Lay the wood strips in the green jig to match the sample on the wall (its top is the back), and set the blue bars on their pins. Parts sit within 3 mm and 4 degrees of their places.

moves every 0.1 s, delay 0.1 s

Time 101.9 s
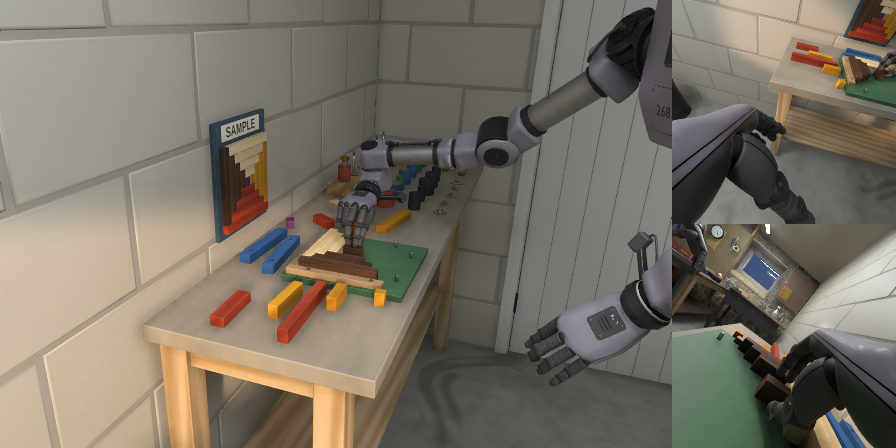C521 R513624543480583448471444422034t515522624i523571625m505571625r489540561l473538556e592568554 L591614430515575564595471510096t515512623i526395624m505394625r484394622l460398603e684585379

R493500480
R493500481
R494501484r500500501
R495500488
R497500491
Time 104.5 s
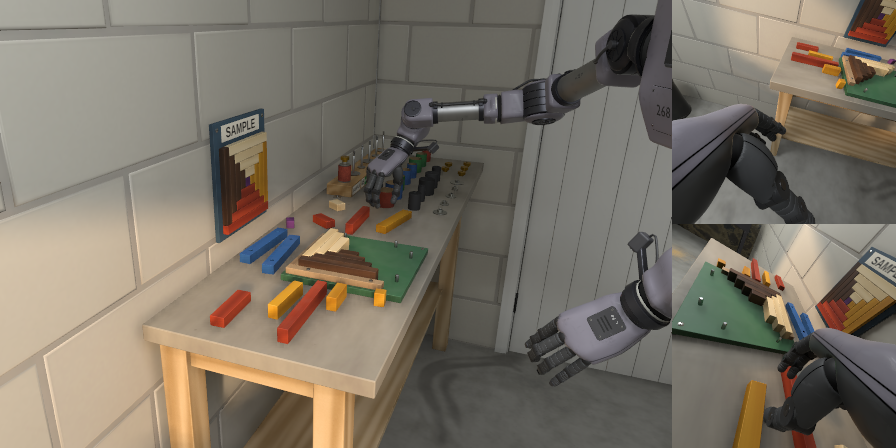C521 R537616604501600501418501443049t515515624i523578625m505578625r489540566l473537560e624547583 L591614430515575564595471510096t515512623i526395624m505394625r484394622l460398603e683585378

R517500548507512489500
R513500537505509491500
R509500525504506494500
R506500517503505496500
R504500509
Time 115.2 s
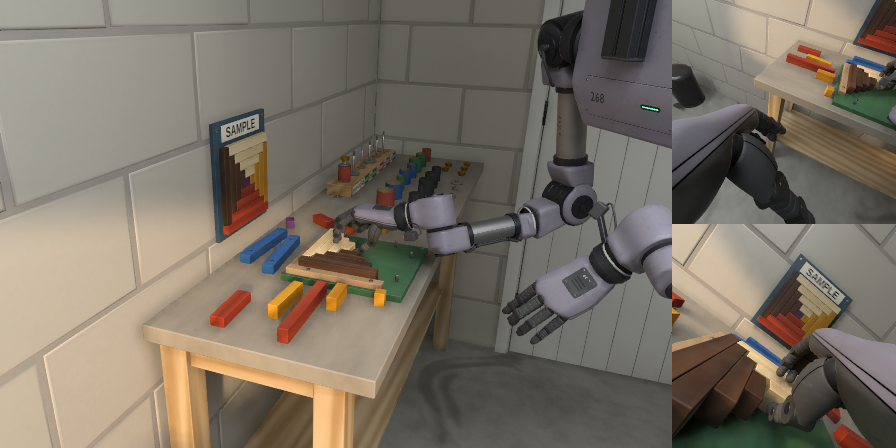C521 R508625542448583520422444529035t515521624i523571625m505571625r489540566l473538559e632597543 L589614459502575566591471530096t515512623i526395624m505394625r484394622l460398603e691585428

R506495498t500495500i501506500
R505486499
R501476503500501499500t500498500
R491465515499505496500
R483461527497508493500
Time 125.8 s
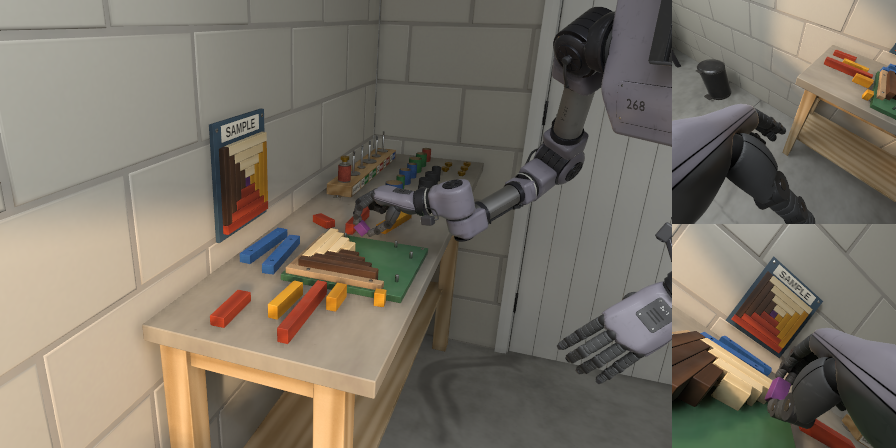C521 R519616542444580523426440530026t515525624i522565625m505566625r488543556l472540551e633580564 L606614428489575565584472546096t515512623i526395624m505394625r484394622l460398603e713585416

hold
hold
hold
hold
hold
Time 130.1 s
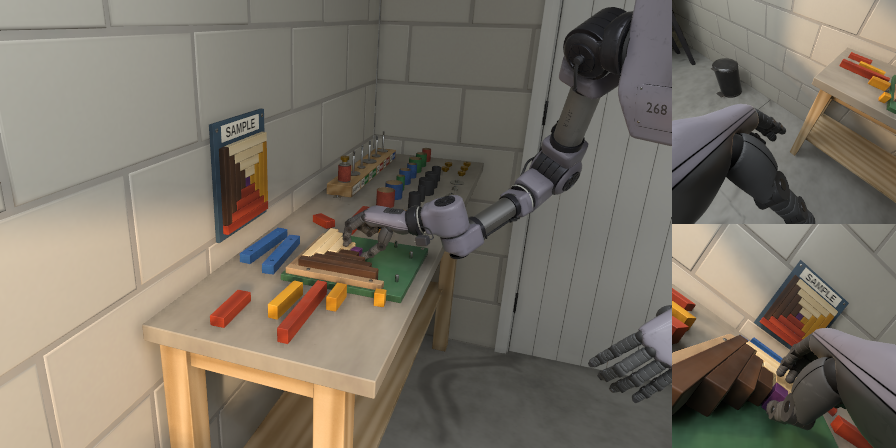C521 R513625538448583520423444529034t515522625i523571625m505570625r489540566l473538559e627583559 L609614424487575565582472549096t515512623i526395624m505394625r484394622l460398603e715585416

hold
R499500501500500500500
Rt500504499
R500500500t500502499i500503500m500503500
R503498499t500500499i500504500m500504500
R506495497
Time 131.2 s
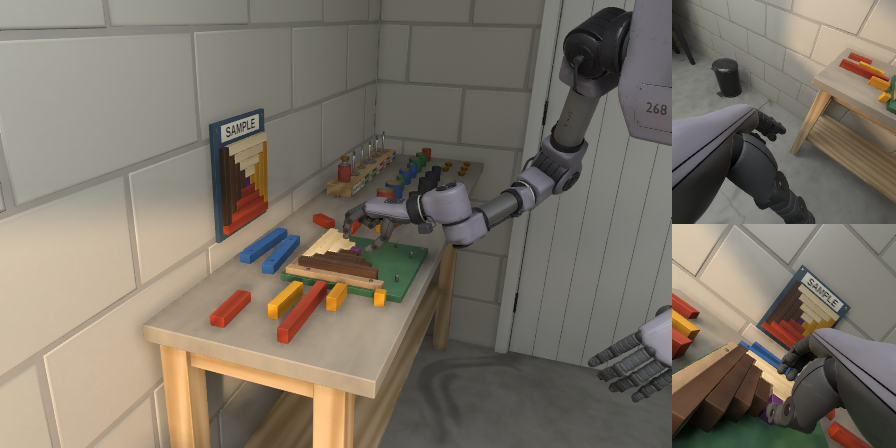C521 R516618529457589516417454530040t515520624i523575625m505574625r489540566l473538559e629587551 L609615425487575565582471549096t515512623i526395624m505394625r484394622l460398603e715585416

R511497443493495478500
R511499443494495478500
R510500445494495479500
R508506454495496482500
R505512471497497487500
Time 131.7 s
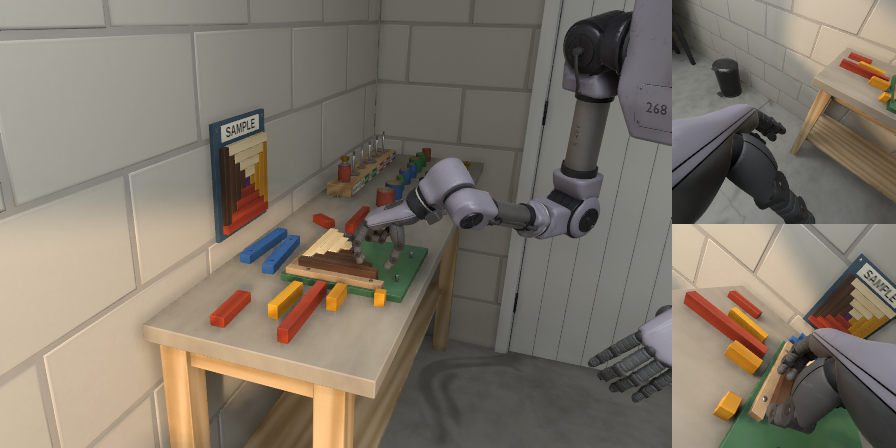C521 R523618500491600502404491526040t515520624i523575625m505574625r489540566l473538559e623598516 L609614424487575565582472549096t515512623i526395624m505394625r484394622l460398603e715585416

R503515486
R502514494499500497500
R501509499500500499500
hold
R500500500
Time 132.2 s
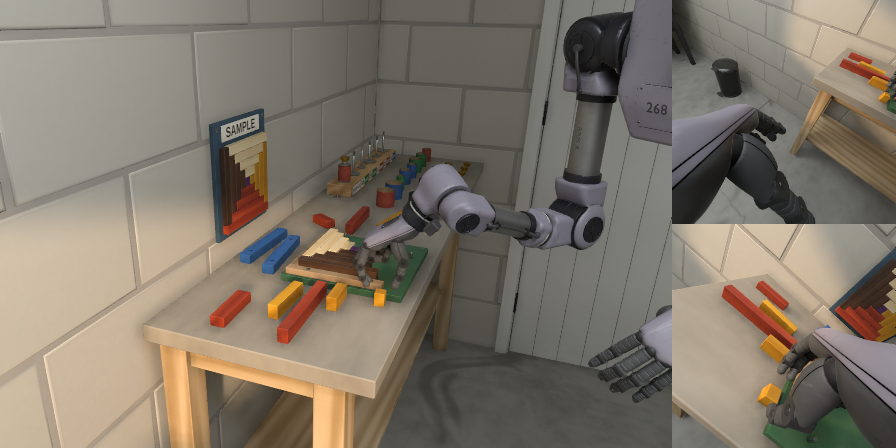C521 R524624494500600500403500524040t515520624i523575625m505574625r489540566l473538559e622598512 L609614424487575565582472549096t515512623i526395624m505394625r484394622l460398603e715585416

hold
R500501500i500499500m500499500
R500505500t500504500i500496500m500495500
R500510500
R500513500i500496500m500495500
R500513500t500502500i500496500m500495500
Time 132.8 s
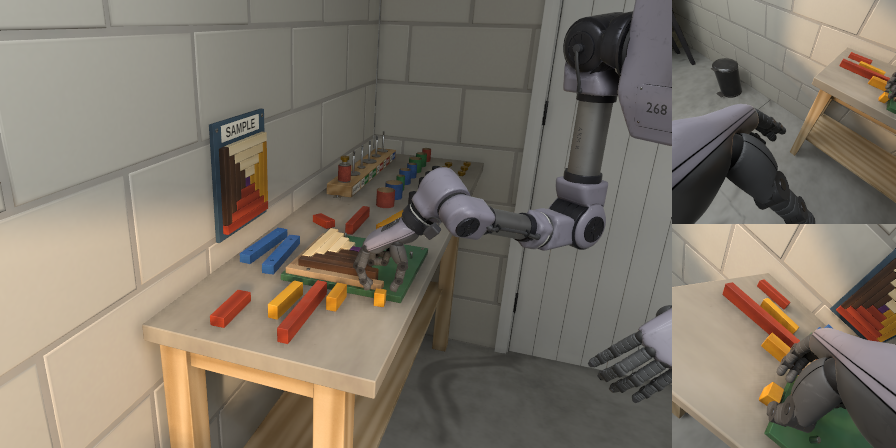C521 R524626494500600500403500524033t515523624i523571625m505570625r489540566l473538559e623598512 L609614424488575565582472549096t515512623i526395624m505394625r484394622l460398603e715585416

R500509500t500502500m500496500
Rt500503500i500496500m500495500
Ri500496500m500495500
Rt500503500m500495500
Ri500496500m500495500
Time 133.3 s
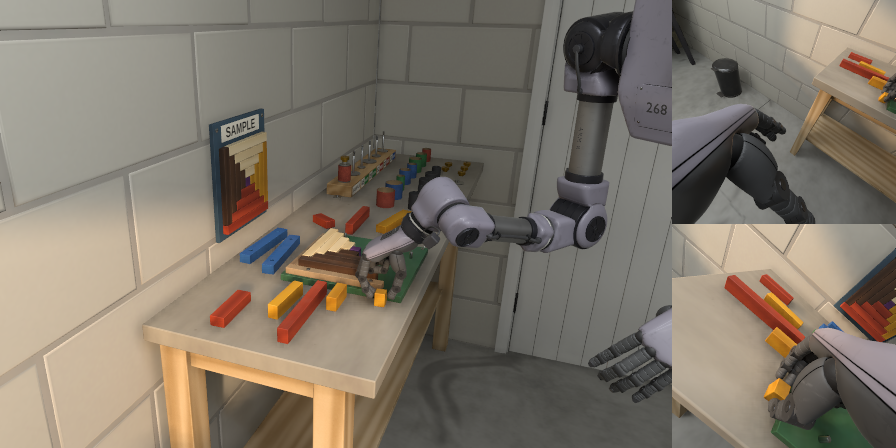C521 R524629494500600500403500524023t515526624i522565625m505562625r489540566l473538559e624598512 L609614424488575565582472549096t515512623i526395624m505394625r484394622l460398603e715585416

Rt500503500i500496500m500495500
Rt500498501m500501500
hold
Rt500505499i500499500m500497499
Rt501512498i500496499m500493498r500500497l500500498
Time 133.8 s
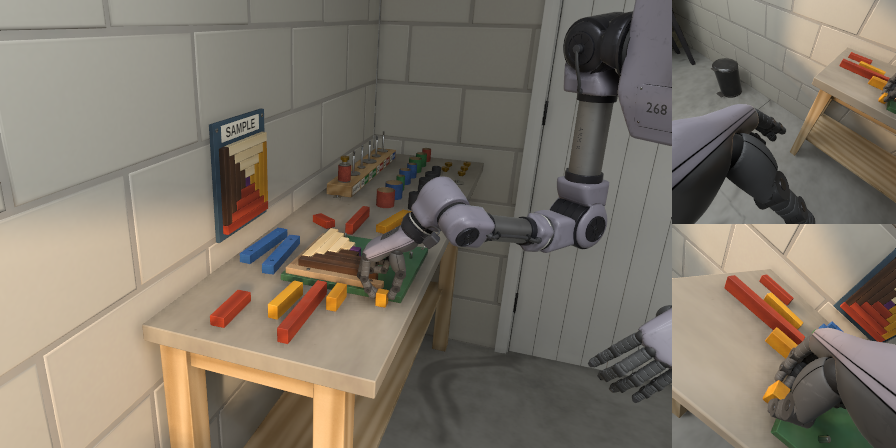C521 R524629494500600500403500524022t515525625i522561625m505561625r489540566l473538559e624598512 L609614424488575565582472549096t515512623i526395624m505394625r484394622l460398603e715585416

Rt501515496i500494498m500492497
Rt501513497r500500497l500500498
Rt501513497i499493498m500491497r500500497l500500498
Rl500500498
Rm500492497r500500497l500500498
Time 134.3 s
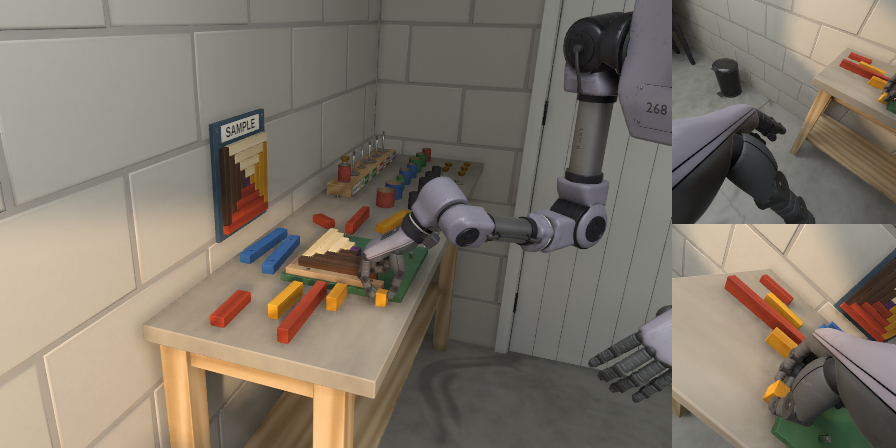C521 R524629494500600500403500524017t515527624i522560625m505559626r489540561l473538556e624598512 L609614424488575565582472549096t515512623i526395624m505394625r484394622l460398603e715585416

hold
Rr500501497l500501498
R500498500
R500489500
R500477502500500502500r500501498l500501498
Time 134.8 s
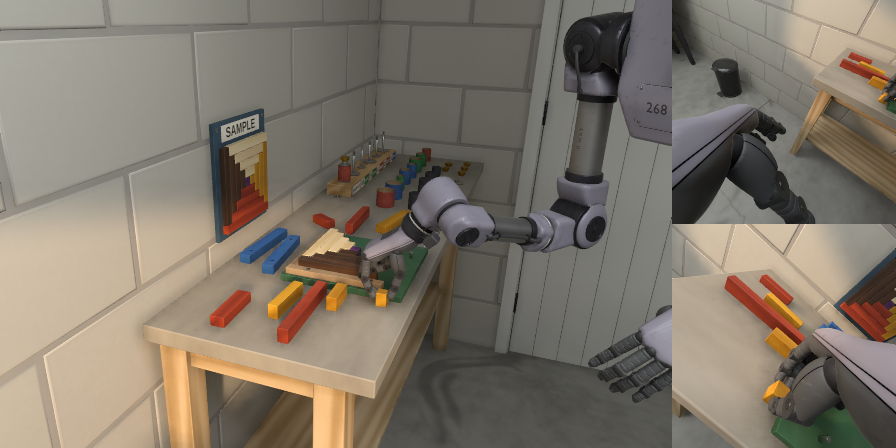C521 R524629494500600500403500524017t515527625i522560625m505558626r488541558l473539553e624598512 L609614424488575565582472549096t515512623i526395624m505394625r484394622l460398603e715585416

R502463509502498508500
R504457517504497514500
R505465519504497516500
R504479516503497515500
R503489512502498511500
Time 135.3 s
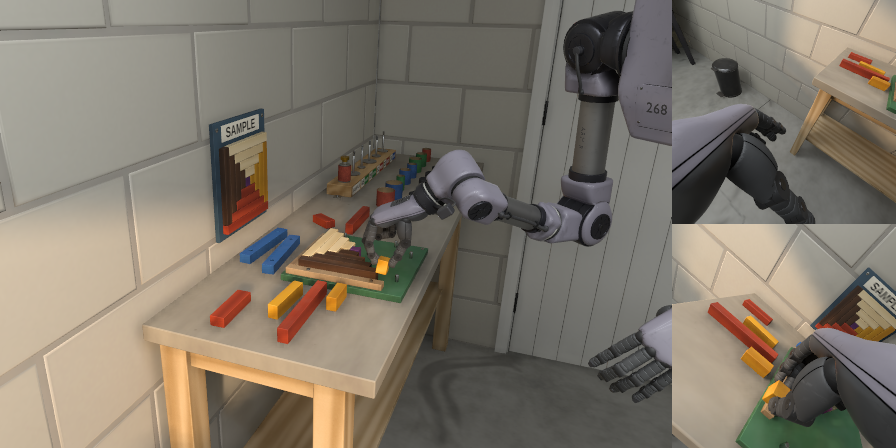C521 R525611500481598504404481520017t515527625i522560625m505558626r488542556l472540552e631597518 L609614424488575565583471549096t515512623i526395624m505394625r484394622l460398603e715585416

R502493509501498508500
R500496504
R501499502
hold
R500500500
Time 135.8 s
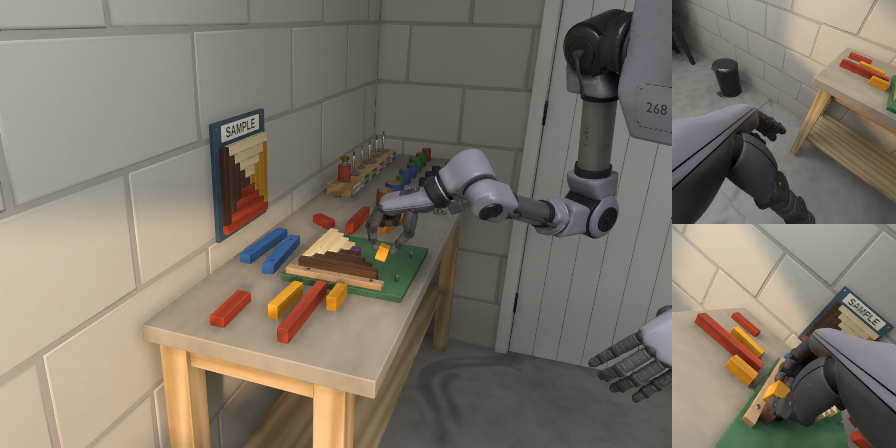C521 R525609503472596505406471518017t515527625i522560625m505558626r488542556l472540552e634596523 L609614424488575565583472549096t515512623i526395624m505394625r484394622l460398603e715585416

B501499499
B505495489
B513488472
B521480454
B526474443
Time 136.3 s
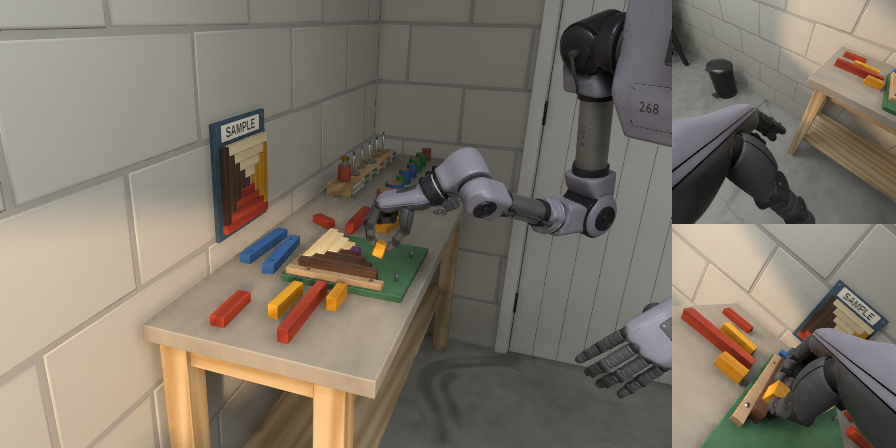C521 R522609514472596507407471524017t515527625i522560625m505558626r488542556l472540552e632596526 L601615429492575566586471543096t515512623i526395624m505394625r484394622l460398603e706585414

B527473441
B523476448
B516484464
R502501500501500500500 B507493484
R502501499
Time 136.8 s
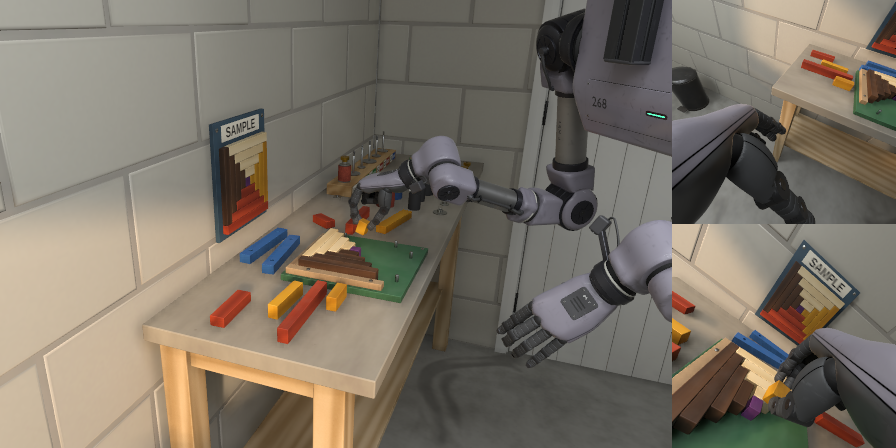C521 R517608539473596512412471538017t515527625i522560625m505558626r488542556l472540552e628596534 L582614443502575566591472529096t515512623i526395624m505394625r484394622l460398603e683585412

hold
hold
hold
hold
R501505503502499503500
R503511506503498506500
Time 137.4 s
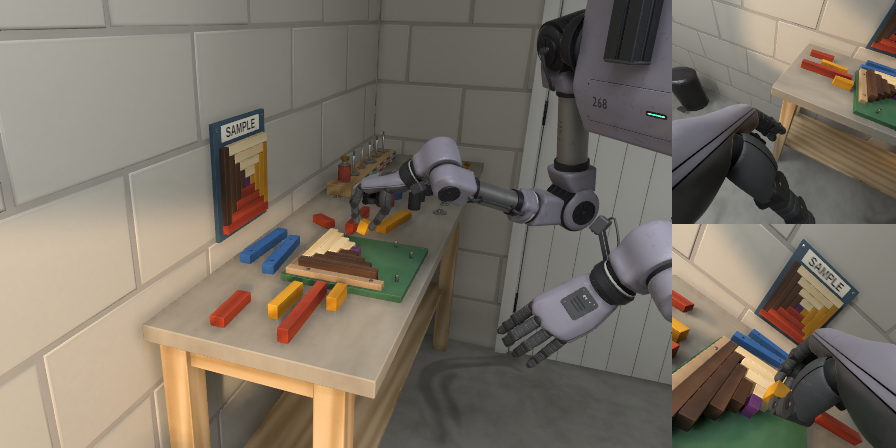C521 R517609538473596512412471538017t515527625i522560625m505558626r488542556l472540552e629595533 L582614442502575566591472530096t515512623i526395624m505394625r484394622l460398603e684585411

R506521509504498510500
R506527510505497513500
R506528508504497510500
R504524505502497506500
R501516502
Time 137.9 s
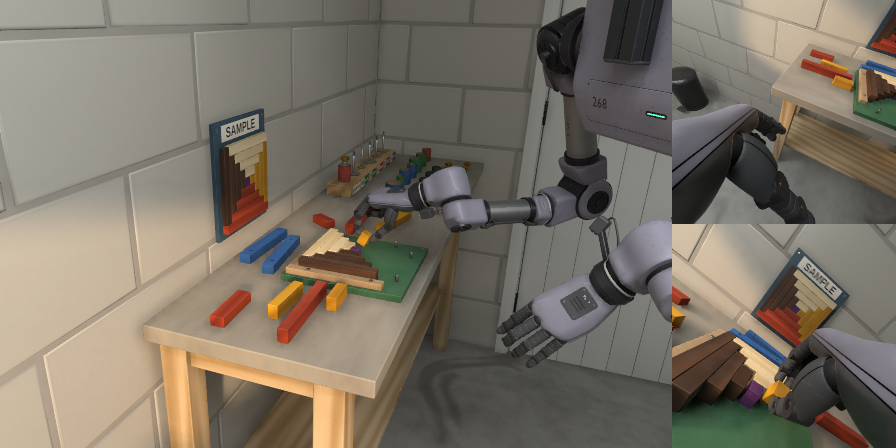C521 R519619542458589518417454531017t515527625i522560625m505558626r488542556l472540552e640591543 L582614443502575566591471529096t515512623i526395624m505394625r484394622l460398603e684585411

R500512500
R500506500500500501500
hold
hold
hold
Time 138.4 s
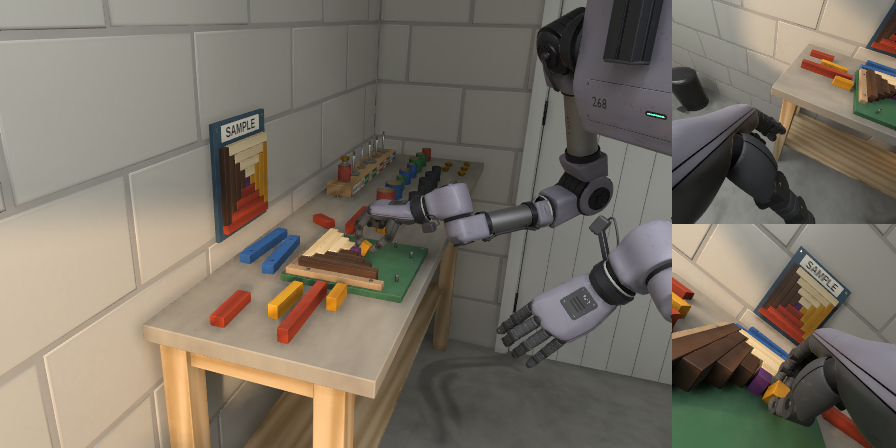C521 R519624543456588518418452530017t515527625i522560625m505558626r488542556l472540552e640590544 L582614443502575566591471530096t515512623i526395624m505394625r484394622l460398603e684585411

hold
hold
R500500499
hold
Rt500514496i500495498m500491496r500501500l500501499
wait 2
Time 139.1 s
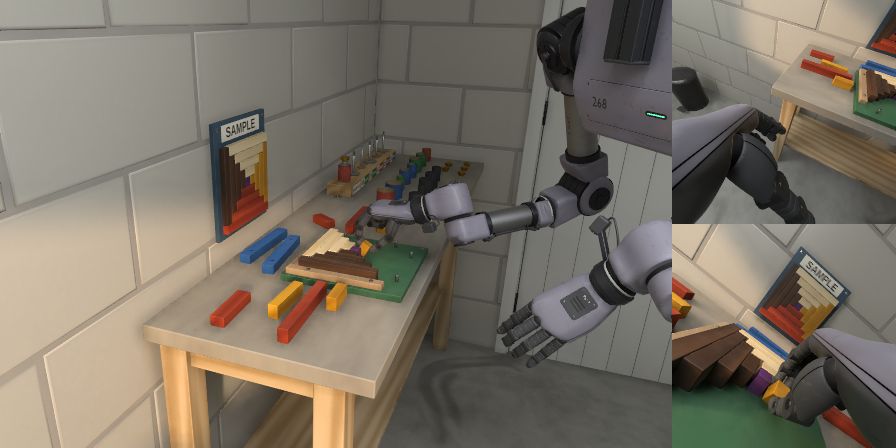C521 R519624542456588518418452530017t515527624i522560625m505558626r488542556l472540551e640591544 L582614443502575566591472530096t515512623i526395624m505394625r484394622l460398603e684585411

R499501499500500499500t500507498i500497499m500496498
R498503498501500499500t501500500i500500501m500499500r500499500l500499501
R498502498t501500500i500501500m500501500
R499500500t500499500i500501500
R499497501m500501500
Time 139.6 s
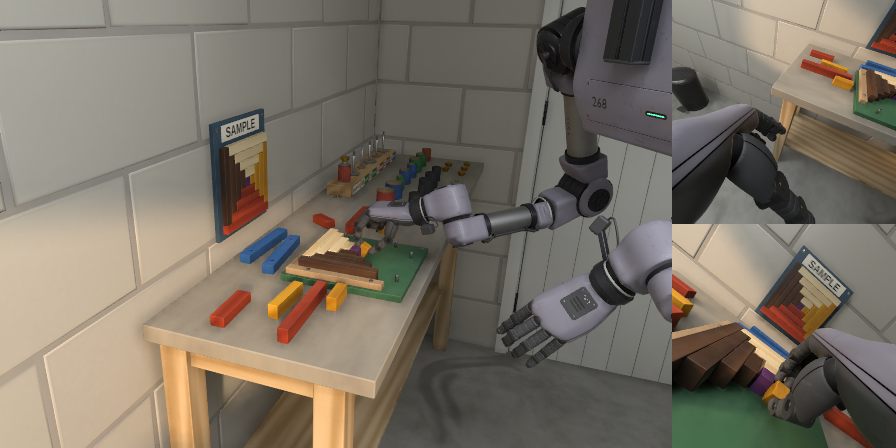C521 R519624542456588518417453530020t515525625i522561625m505559626r488542556l472540552e640591543 L582614442502575566591472530096t515512623i526395624m505394625r484394622l460398603e684585411

R499497501t500499500i500501500m500501500
R496499501500500502500t500496500i500505500m500505500
R494501502501499504500t500494500i501509500m500511499r500499505l500499503
R492502503502499505500t500496500r500499506l500499504
R492502503502500504500t500499500r500500506l500499505
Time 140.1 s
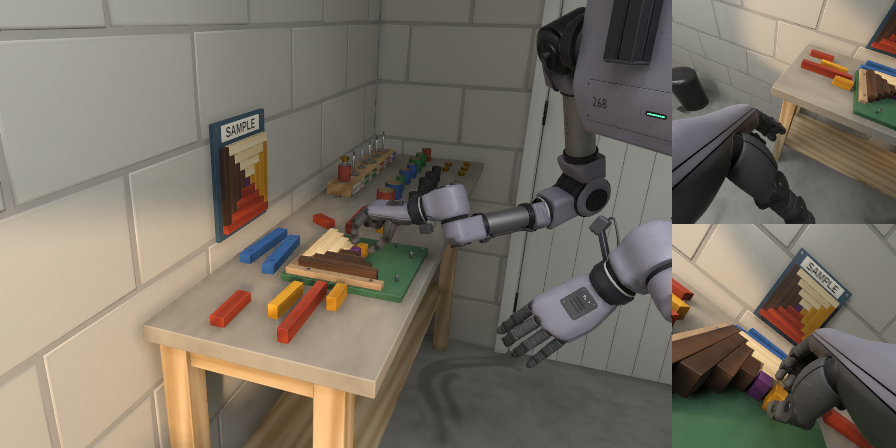C521 R517624543453586519419450529033t515521625i522568625m505568625r488541559l473539553e638591545 L582614443502575566591472530096t515512623i526395624m505394625r484394622l460398603e684585411

R494501502501500503500t500502500i500502500r500499505l500499504
R496501501500500502500r500499504l500499503
R498501501500500502500l500499502
Rt500503499
hold
